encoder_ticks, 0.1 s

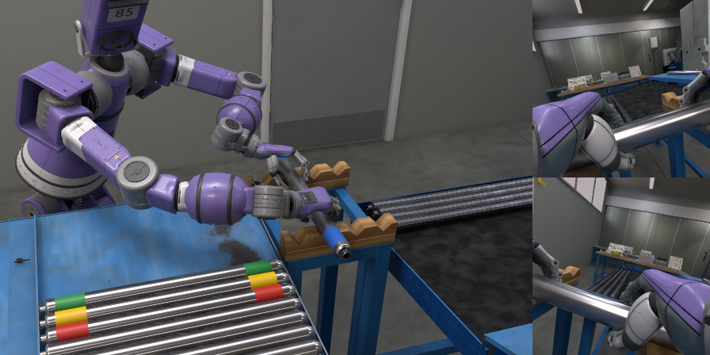R joints 98 22 -65 44 120 -51 -40, 691 -39 981, -3 54 -84, 69 62 37, 40, tips 15 19 124, 21 74 125, 4 74 125, -13 75 122. L joints 96 31 -86 113 7 -98 122, 590 75 982, 56 -13 -82, -69 -61 -38, 40, tips 15 -19 124, 21 -74 125, 4 -74 125, -13 -74 121. Torso joints 430. Base. Camera 1088 -1294 1843, -34 80 -50, 92 40 2
3161,2297,1310,2553,3414,1469,1594,40,15,19,124,21,74,125,4,74,125,-13,75,122,3145,2403,1068,3337,2133,933,3432,40,15,-19,124,21,-74,125,4,-74,125,-13,-74,121,430,0,0,2048

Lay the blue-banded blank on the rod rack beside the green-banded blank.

3161,2298,1310,2554,3414,1470,1595,32,15,22,124,21,69,125,4,69,125,-13,70,122,3144,2402,1067,3336,2132,934,3432,32,15,-22,124,21,-69,125,4,-69,125,-13,-69,121,430,0,0,2048
